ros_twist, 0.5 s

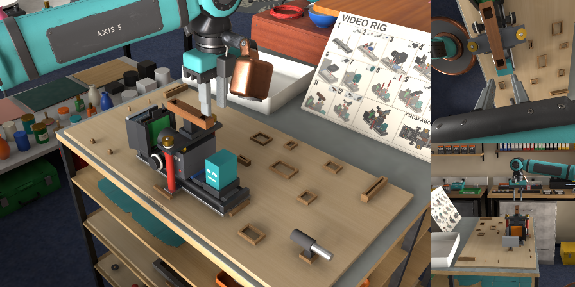R 505 -281 243, 0 0 -100, 95 -30 0, 32. Base. Camera -151 -637 665, 73 39 -57, 47 -88 -1

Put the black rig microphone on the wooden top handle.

twist: {linear: {x: -0.077, y: -0.237, z: -0.105}, angular: {x: 0.00, y: 0.01, z: 0.00}}
gripper: {position: 0.039}
cmd_vel: {linear: {x: 0.000, y: 0.000}, angular: {z: 0.000}}
